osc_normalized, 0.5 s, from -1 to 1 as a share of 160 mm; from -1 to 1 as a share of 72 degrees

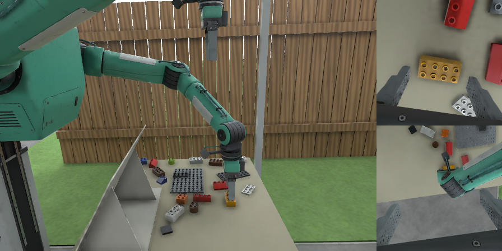R 578 6 504, 0 0 -100, 0 100 0, 110. L 646 42 50, 0 0 -100, 7 100 0, 79. Base. Camera 512 -731 521, -1 96 -29, 100 0 -4

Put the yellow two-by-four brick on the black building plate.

[0.000, 0.000, 0.000, 0.000, 0.000, 0.000, -1.00, 0.001, 0.011, -0.004, 0.000, 0.000, 0.000, -0.44, 0.000, 0.000, 0.000]
